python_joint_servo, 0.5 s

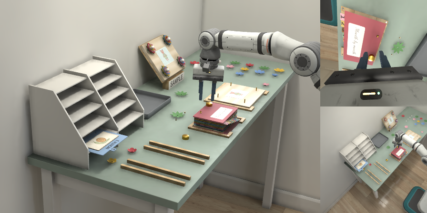R joints 15 47 51 0 82 58, 725 -177 96, 0 0 -100, 95 30 0, 33. Torso joints 352. Base. Camera 153 1552 823, 37 -84 -39, -91 -41 3
arm.servo_j([0.262, 0.812, 0.891, 0.005, 1.438, 1.006])
arm.gripper.move(0.033)
torso.move(0.352)
base.move(0.000, 0.000, 0.000)

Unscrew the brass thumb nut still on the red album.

arm.servo_j([0.306, 0.837, 0.837, 0.002, 1.463, 1.310])
